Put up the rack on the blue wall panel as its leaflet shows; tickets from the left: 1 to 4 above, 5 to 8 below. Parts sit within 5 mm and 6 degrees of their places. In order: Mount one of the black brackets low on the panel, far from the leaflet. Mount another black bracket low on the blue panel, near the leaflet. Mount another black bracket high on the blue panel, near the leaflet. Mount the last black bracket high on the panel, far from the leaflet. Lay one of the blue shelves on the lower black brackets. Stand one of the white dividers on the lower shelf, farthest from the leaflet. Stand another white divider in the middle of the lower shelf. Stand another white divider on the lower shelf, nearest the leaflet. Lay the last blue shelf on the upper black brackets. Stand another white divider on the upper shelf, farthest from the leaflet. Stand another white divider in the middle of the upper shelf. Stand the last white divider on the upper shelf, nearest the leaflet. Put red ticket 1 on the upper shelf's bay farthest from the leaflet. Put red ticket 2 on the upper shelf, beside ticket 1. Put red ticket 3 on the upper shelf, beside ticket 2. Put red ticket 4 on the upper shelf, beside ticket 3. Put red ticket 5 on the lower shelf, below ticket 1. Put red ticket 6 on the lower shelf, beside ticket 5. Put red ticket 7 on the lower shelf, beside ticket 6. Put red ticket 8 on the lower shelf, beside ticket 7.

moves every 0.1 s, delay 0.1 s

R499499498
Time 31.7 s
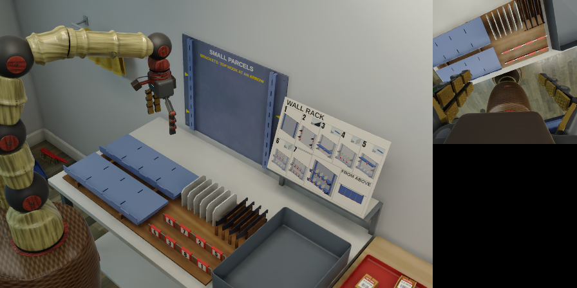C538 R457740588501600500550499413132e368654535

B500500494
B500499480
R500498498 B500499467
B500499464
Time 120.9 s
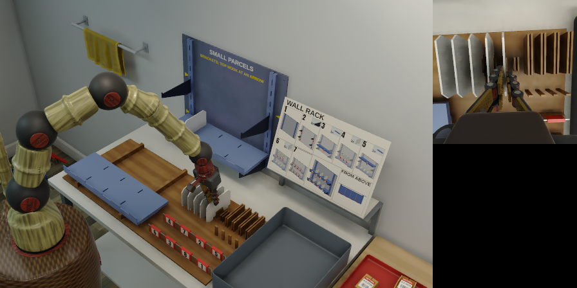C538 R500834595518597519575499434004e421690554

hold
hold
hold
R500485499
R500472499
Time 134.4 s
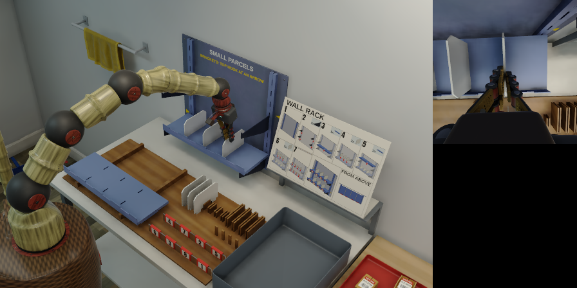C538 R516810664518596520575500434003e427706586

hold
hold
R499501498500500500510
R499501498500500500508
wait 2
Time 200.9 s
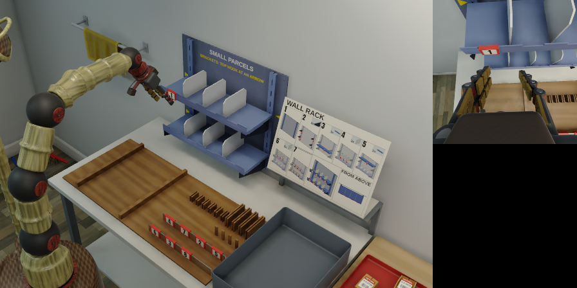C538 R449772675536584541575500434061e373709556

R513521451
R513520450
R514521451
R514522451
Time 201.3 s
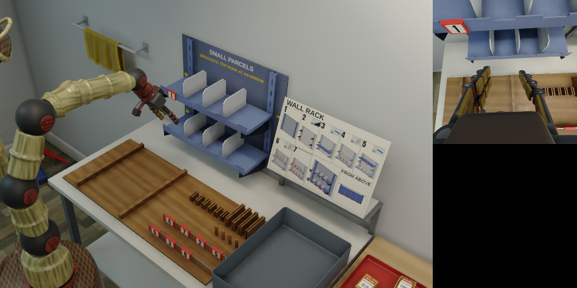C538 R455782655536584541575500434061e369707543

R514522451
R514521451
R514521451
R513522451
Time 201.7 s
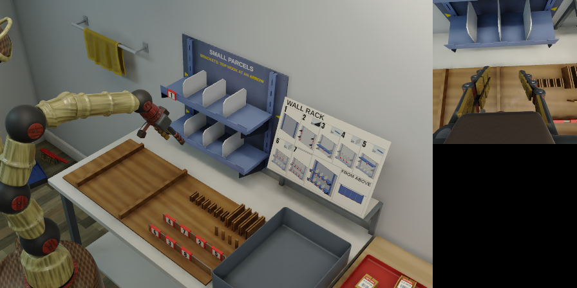C538 R461792635536584541575500434061e365707535

R513522450
R514521450
R514521451
R514522451
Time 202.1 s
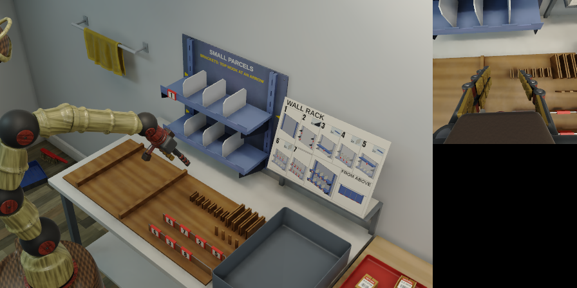C538 R467802615536584541575500434061e362708530

R514522451
R514522451
R514522451
R514522451
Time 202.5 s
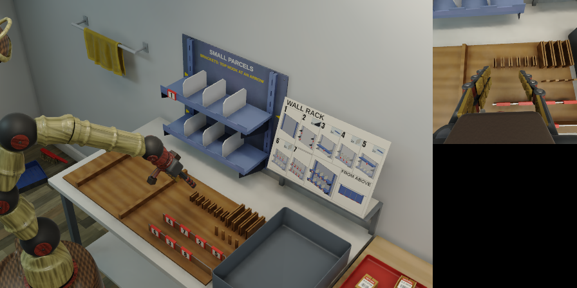C538 R473811595536584541575500434061e362710529

R514522451
R514522451
R514522451
R513523453
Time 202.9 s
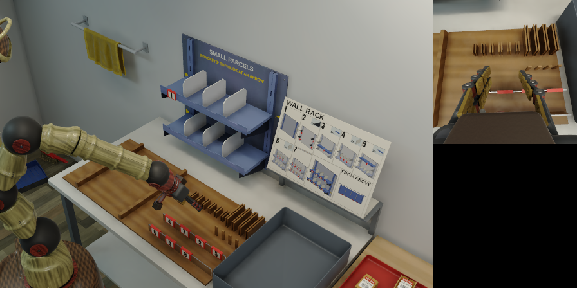C538 R480821574536584541575500434061e366712529

R511526459
R509528468
R505527481498501501500
R502522491
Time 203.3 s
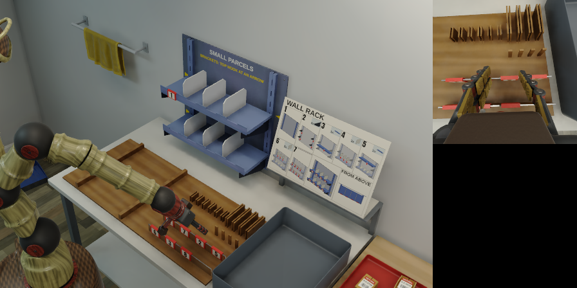C538 R485833557535584541575500434061e374716527

R500512498499500500500
hold
hold
hold
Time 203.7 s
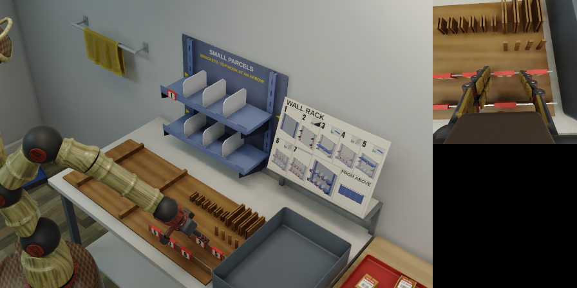C538 R486839555535585540575500434061e378718527

R499499500
hold
R498499500
hold
hold
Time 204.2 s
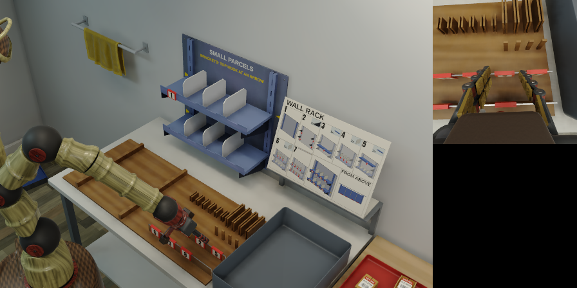C538 R485839555535585540575500434061e378718527

hold
R499505500
R499511500
R498512500
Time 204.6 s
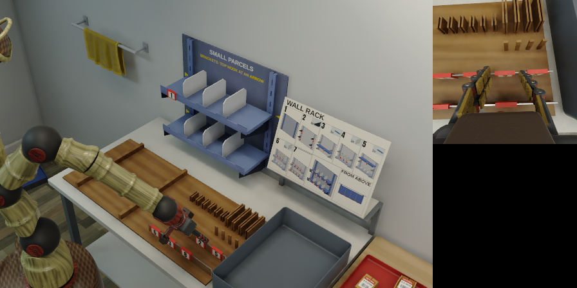C538 R485840555535585540575500434061e378718527

R499509500
R499505500
R499504500
R499501499
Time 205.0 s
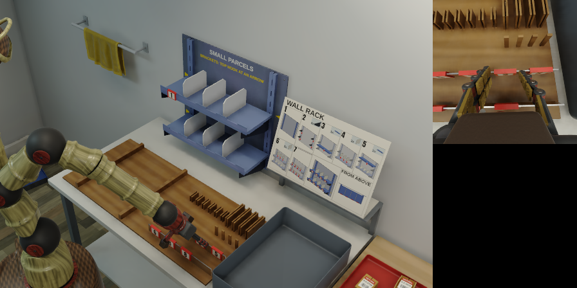C538 R485845556535585540575500434061e380720527

hold
hold
R499498500500500499477
hold
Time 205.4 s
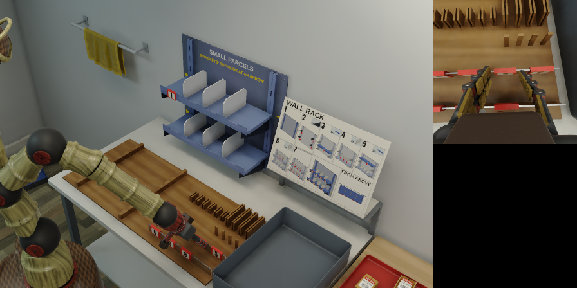C538 R485845555535585540575500434061e380720527

R499499500500500500500
hold
hold
hold
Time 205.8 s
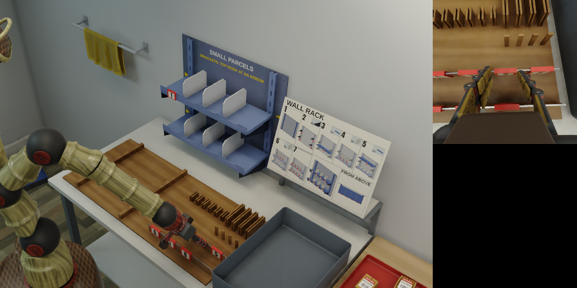C538 R485845556535585539575500434054e380720527

hold
hold
hold
hold
R499487499
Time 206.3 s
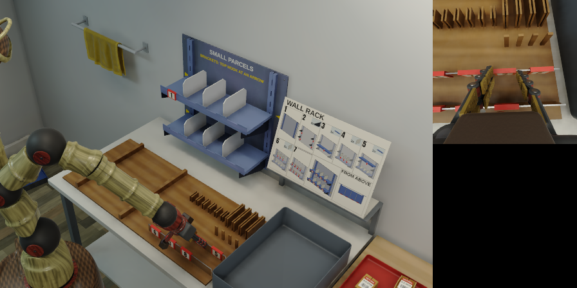C538 R485845556535585540575500434049e380720527

R499475500
R500464500
R499461502
R498460510
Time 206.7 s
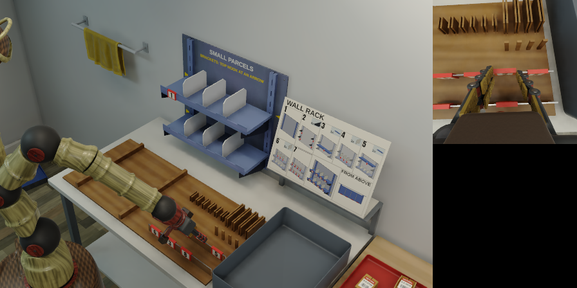C538 R485837556536585539575499434049e376717527

R496462520
R493467533
R491470542
R489473546
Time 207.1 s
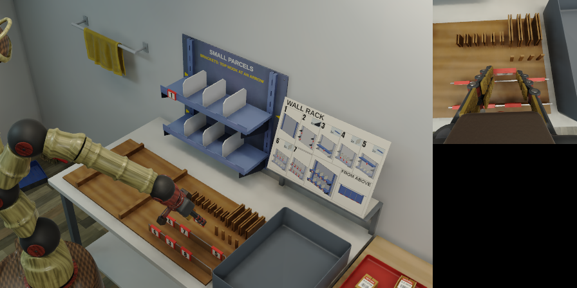C538 R483822564536585539575499434049e368713528

R489473546
R490473546
R490473547
R490474546
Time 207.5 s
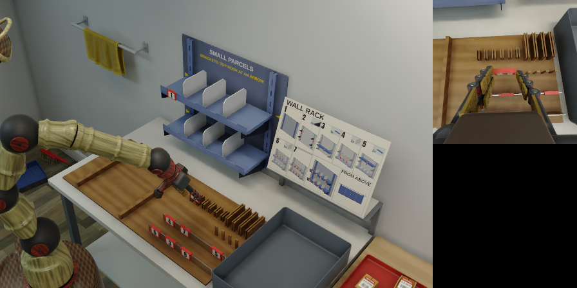C538 R479811583536585539575499433049e363710529

R489473546
R490472546
R490473546
R490474546
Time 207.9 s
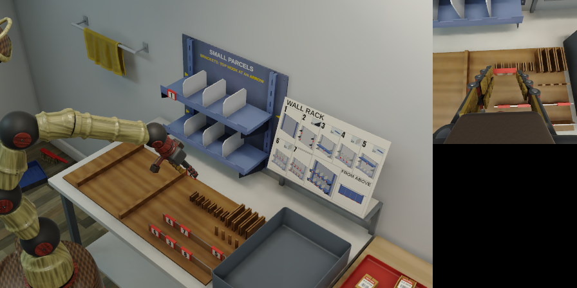C538 R475800603536585539575499433049e363708530

R490473546
R490472546
R490473546
R490473546502500499500
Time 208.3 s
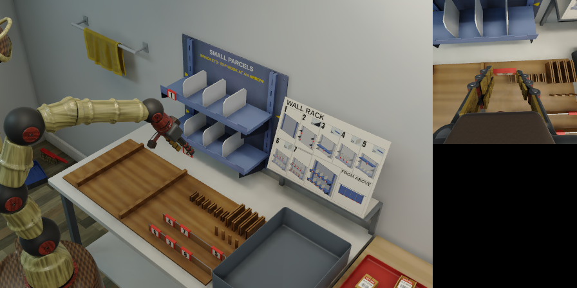C538 R471789623536585539575499433049e366707534

R490473545
R489472545
R489473545501499500500
R490473546
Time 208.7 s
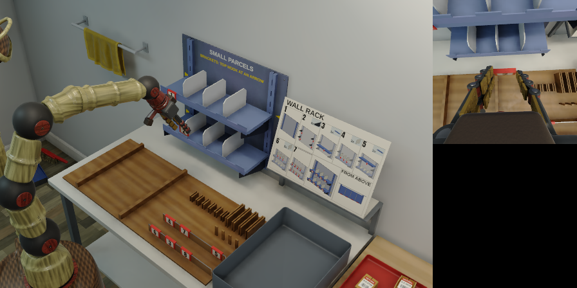C538 R467779643536584539574499433049e370707541

R491475545
R496478541
R502484536
R509490530
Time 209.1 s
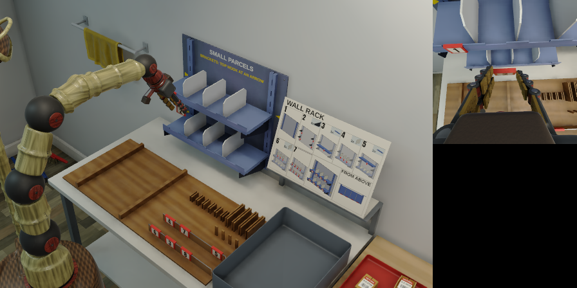C538 R464769662536584539575499433049e375708551

R513495524
R514497519
R513499515
R508498508
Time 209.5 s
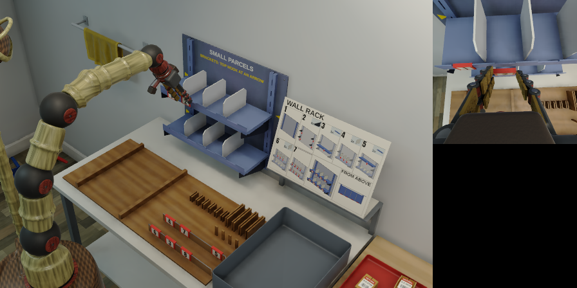C538 R469767674536584540575500434049e382712561

hold
R499497498
hold
hold
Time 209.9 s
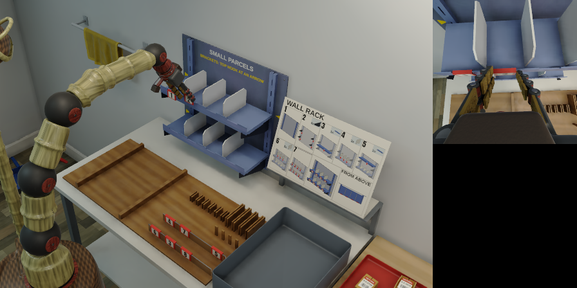C538 R471767676536584540575500434049e383713564

hold
R500498498
hold
R500497497
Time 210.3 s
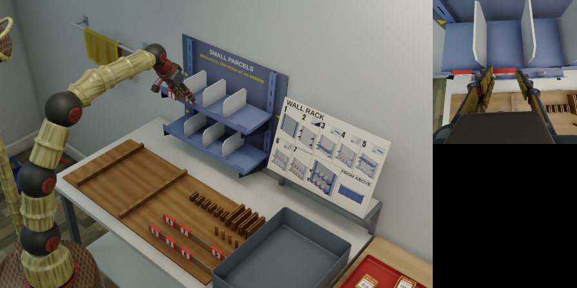C538 R471767676536584540575500434049e384713564

R500498498
hold
hold
R501501501
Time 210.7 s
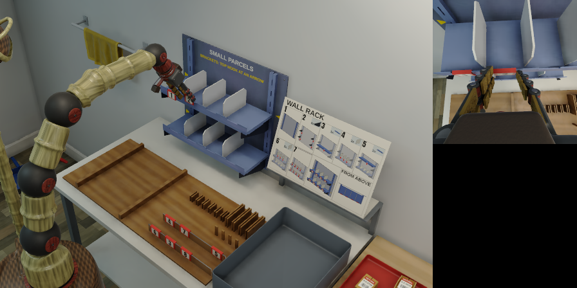C538 R471767676536584540575500434049e384713564

R503504502
R503507502
R502507501
R500508499
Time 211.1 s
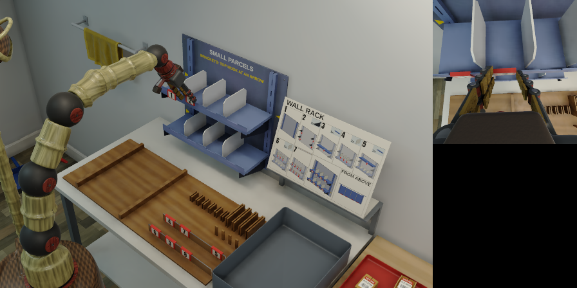C538 R472769678536584540575500434049e385714565

R499507498
R499504498
hold
R500500499
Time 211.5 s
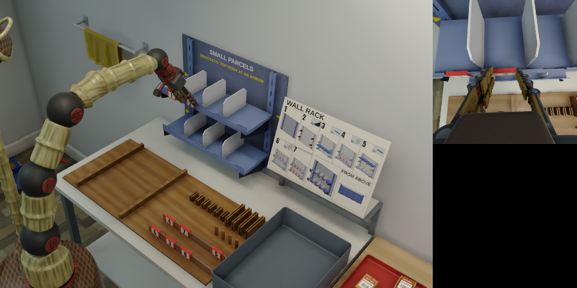C538 R472772678536584541575500434049e385714565

hold
R500500499500500500512
hold
hold
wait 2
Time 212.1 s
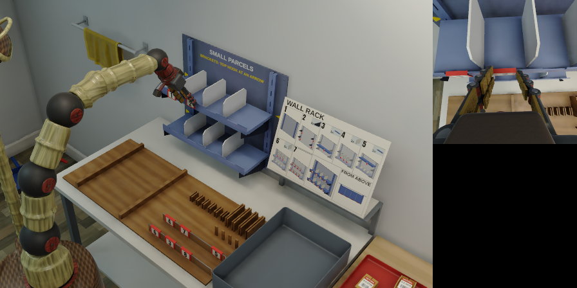C538 R472772678536584541575500434051e385714565

hold
hold
hold
R493492491
R486487482
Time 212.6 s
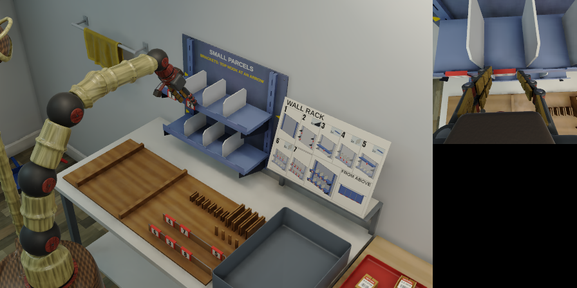C538 R472772678536584541575500434060e385714565

R482487469
R482494459
R488508453
R494520451
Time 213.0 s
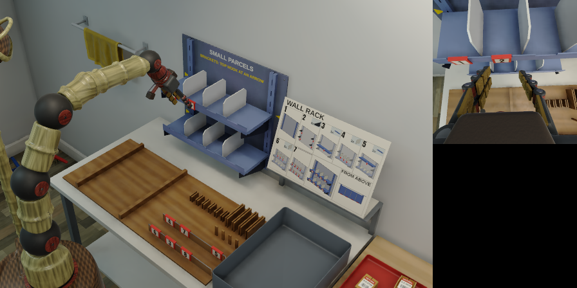C538 R466769667537584541575500434061e377710554

R497527451499500501500
R497526451
R496525450
R495525449
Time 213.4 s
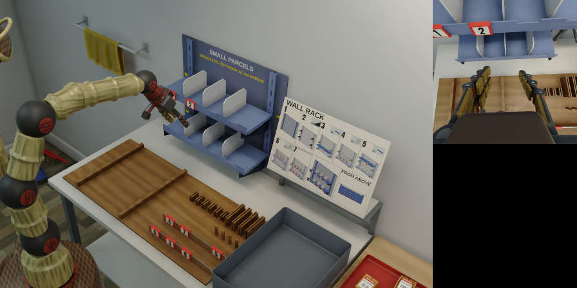C538 R464780647536584541575500434061e370707541

R496525449
R496525450
R496526450
R496525450
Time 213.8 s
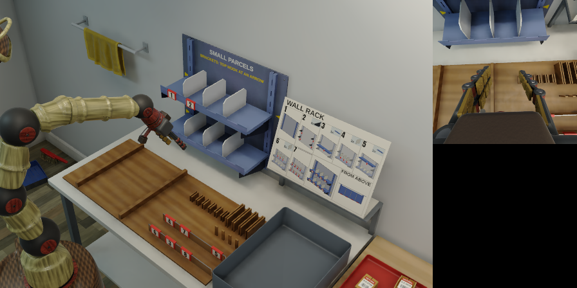C538 R463791626536584541575500434061e361707531

R496525450
R497525450
R496526450
R496526450
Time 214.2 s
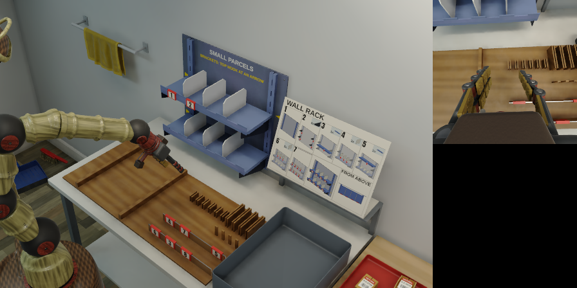C538 R461802605536584541575500434061e353708525

R496526450
R496526450
R496526450
R496526450498501501500
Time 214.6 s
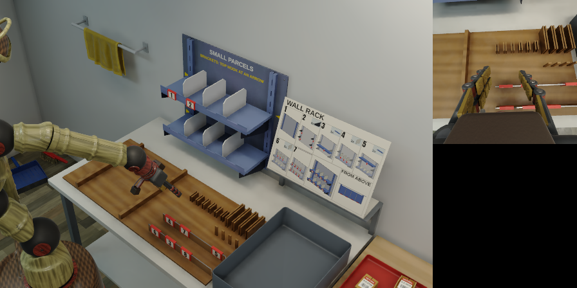C538 R460814585536584541575500434061e347711523

R497526450
R497527451
R497530457499500500500
R497531466
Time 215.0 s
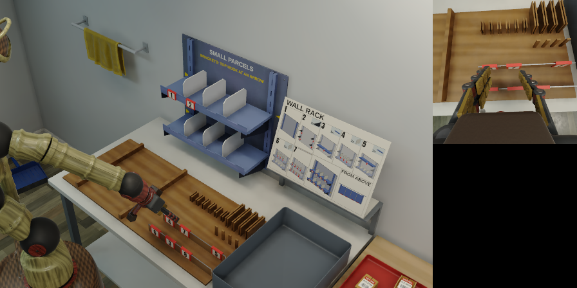C538 R458826564535584540575500434061e345714526

R498529480
R499523491
R500512497
hold
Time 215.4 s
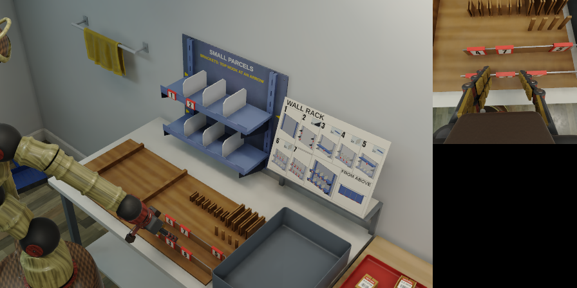C538 R458838555535585540575500434061e350717527

hold
R499499499
R499500499
R499505499
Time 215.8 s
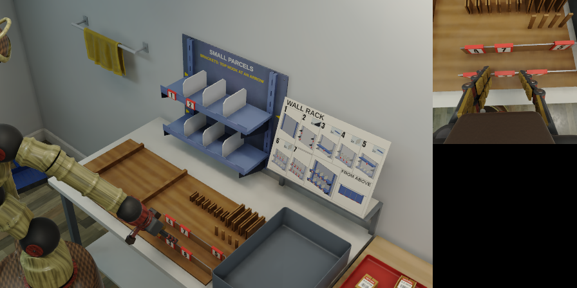C538 R458839555535585540575499434061e351717527

R500510500
R500511500
R499509499
R499506499
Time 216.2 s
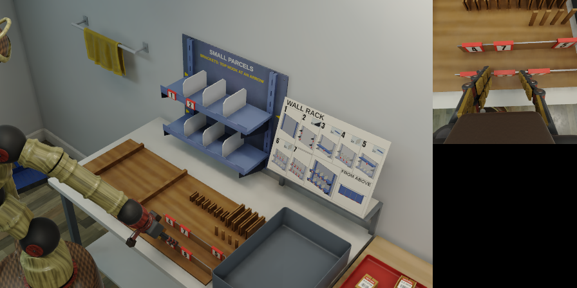C538 R458843555535585539575499434061e353718527

R499504499
hold
hold
hold
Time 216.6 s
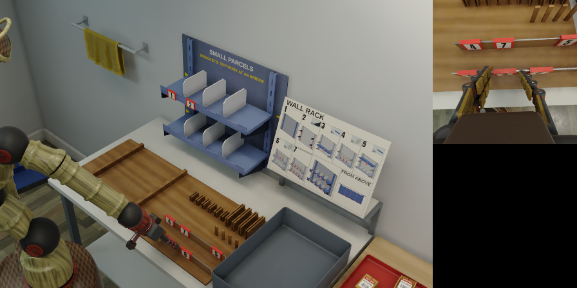C538 R458845555535585540575500434061e354719527

R499499499500500500477
hold
hold
hold
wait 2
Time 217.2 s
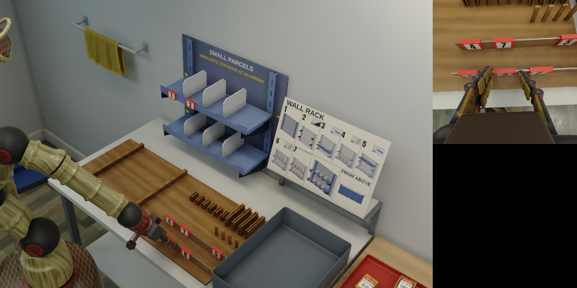C538 R458845555535585539575499434053e354719527

hold
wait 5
R499498499
hold
hold
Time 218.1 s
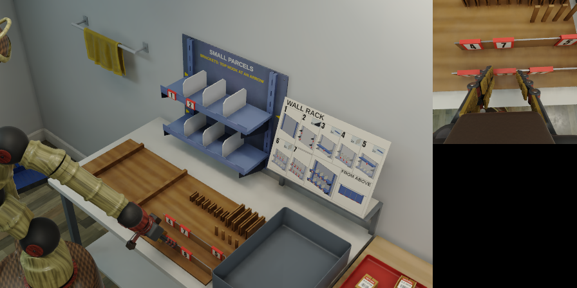C538 R458845555535585539575499434049e354719527

hold
R499487500
R499475500
R499465499
R500462501
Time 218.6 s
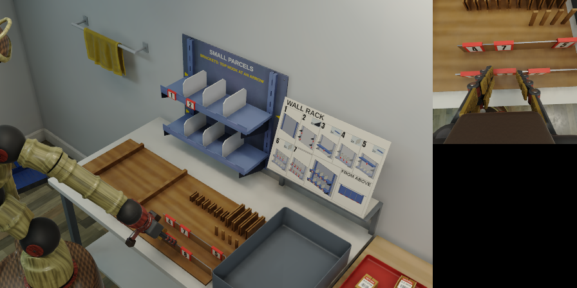C538 R458840555536585539575499434049e351718527

R503460508
R505462518
R508465530
R511468538
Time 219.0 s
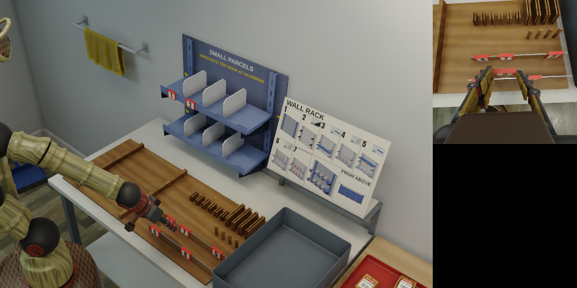C538 R458825558536585539575499434049e344714526

R512470543
R511471544
R511470543
R511469543
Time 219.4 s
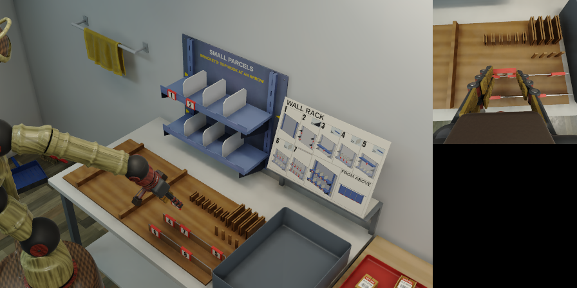C538 R463812576535585538575499434049e347710524

R511470543
R511470543
R511470543
R511470543
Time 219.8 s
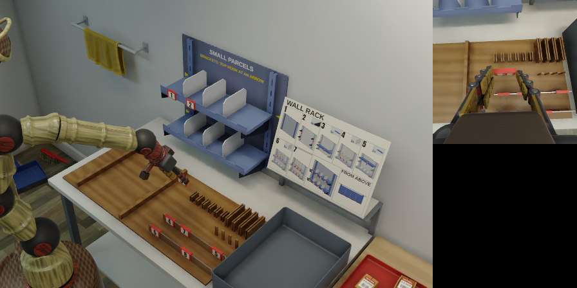C538 R468800594535585539575499434049e354708526

R512470543502500499500
R511471543
R511470543
R511470543
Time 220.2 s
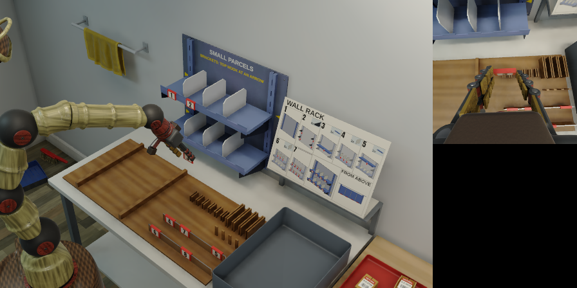C538 R473788613536585539575499433049e363707531

R511469543
R511470543
R512470542
R512472541
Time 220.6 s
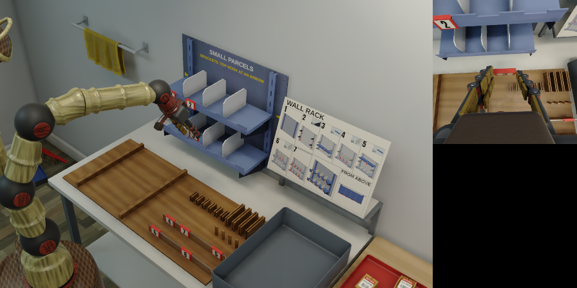C538 R478776632536585539575499433049e372707539

R513477537
R514484531
R515490526
R516495522
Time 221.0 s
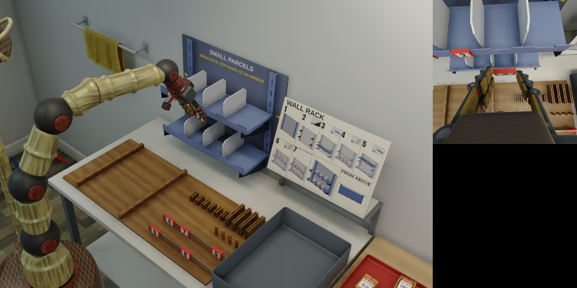C538 R484767648536585539575499433049e382709550

R515498519
R513499515
R508498508
hold
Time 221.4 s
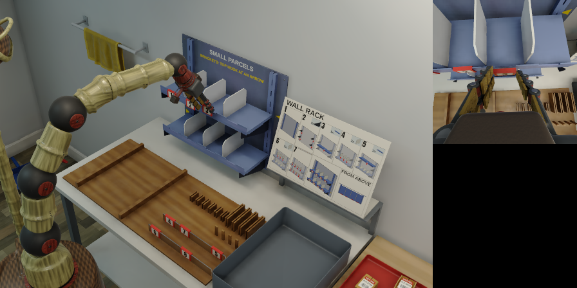C538 R490767657536585540575500433049e389713558

hold
hold
hold
hold
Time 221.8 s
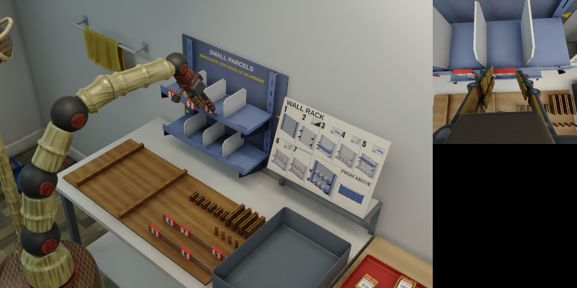C538 R491766658536584540575500433049e390713558

R500499499
hold
R500498498
hold
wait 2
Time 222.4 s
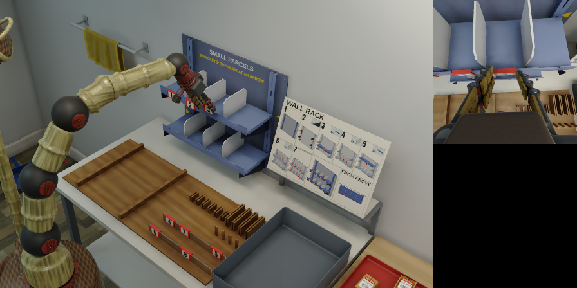C538 R491767658536584540575500433049e390713558

R501501501
R503504502
R503507502
R502507501
R500507499
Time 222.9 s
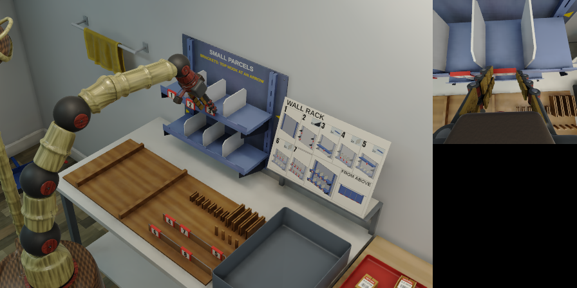C538 R493769659536584540575500433049e391714559

R499507498
R499504498
hold
hold
